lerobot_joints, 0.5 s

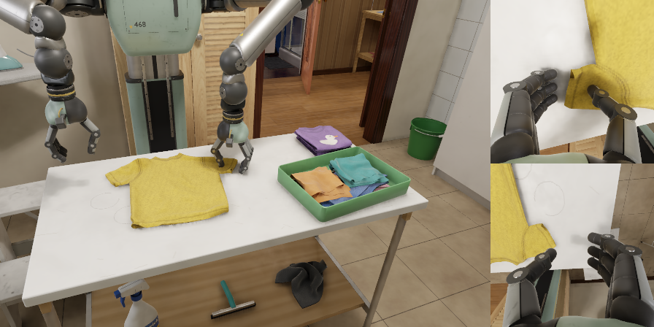R joints 115 52 -126 118 -68 6 -117, 458 -282 919, 0 1 -100, 0 -100 -1, 49, tips 0 -35 145, 23 32 147, 0 32 147, -23 32 147. L joints 100 25 -128 104 -55 2 -132, 485 139 818, 0 0 -100, -49 -87 1, 47, tips 0 33 145, 23 -32 147, 0 -32 147, -23 -32 147. Torso joints 734. Base. Camera 1362 -164 1374, -80 32 -51, 35 94 3
{"right_j1.pos": 114.8, "right_j2.pos": 51.7, "right_j3.pos": -126.5, "right_j4.pos": 118.2, "right_j5.pos": -68.3, "right_j6.pos": 5.9, "right_j7.pos": -117.2, "right_grip.pos": 39, "right_thumb_x.pos": 0.0, "right_thumb_y.pos": -34.6, "right_thumb_z.pos": 145.1, "right_index_x.pos": 23.0, "right_index_y.pos": 32.4, "right_index_z.pos": 146.6, "right_middle_x.pos": 0.0, "right_middle_y.pos": 32.4, "right_middle_z.pos": 146.8, "right_ring_x.pos": -23.0, "right_ring_y.pos": 32.4, "right_ring_z.pos": 146.8, "left_j1.pos": 100.4, "left_j2.pos": 24.6, "left_j3.pos": -127.7, "left_j4.pos": 104.4, "left_j5.pos": -55.3, "left_j6.pos": 1.5, "left_j7.pos": -132.2, "left_grip.pos": 38, "left_thumb_x.pos": 0.0, "left_thumb_y.pos": 33.3, "left_thumb_z.pos": 145.2, "left_index_x.pos": 23.0, "left_index_y.pos": -31.6, "left_index_z.pos": 146.7, "left_middle_x.pos": 0.0, "left_middle_y.pos": -31.7, "left_middle_z.pos": 146.7, "left_ring_x.pos": -23.0, "left_ring_y.pos": -31.6, "left_ring_z.pos": 146.7, "t1.pos": 733.8, "forward.pos": 0.0, "left.pos": 0.0, "turn_left.pos": 0.0}

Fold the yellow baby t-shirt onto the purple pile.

{"right_j1.pos": 114.8, "right_j2.pos": 51.6, "right_j3.pos": -126.4, "right_j4.pos": 118.2, "right_j5.pos": -68.3, "right_j6.pos": 5.9, "right_j7.pos": -117.2, "right_grip.pos": 39, "right_thumb_x.pos": 0.0, "right_thumb_y.pos": -35.1, "right_thumb_z.pos": 145.1, "right_index_x.pos": 23.0, "right_index_y.pos": 32.1, "right_index_z.pos": 146.6, "right_middle_x.pos": 0.0, "right_middle_y.pos": 32.1, "right_middle_z.pos": 146.8, "right_ring_x.pos": -23.0, "right_ring_y.pos": 32.1, "right_ring_z.pos": 146.8, "left_j1.pos": 100.2, "left_j2.pos": 24.2, "left_j3.pos": -127.7, "left_j4.pos": 104.3, "left_j5.pos": -55.3, "left_j6.pos": 1.2, "left_j7.pos": -131.9, "left_grip.pos": 26, "left_thumb_x.pos": 0.0, "left_thumb_y.pos": 22.9, "left_thumb_z.pos": 142.3, "left_index_x.pos": 23.0, "left_index_y.pos": -25.1, "left_index_z.pos": 145.6, "left_middle_x.pos": 0.0, "left_middle_y.pos": -25.2, "left_middle_z.pos": 145.6, "left_ring_x.pos": -23.0, "left_ring_y.pos": -25.0, "left_ring_z.pos": 145.6, "t1.pos": 733.6, "forward.pos": 0.0, "left.pos": 0.1, "turn_left.pos": 0.0}
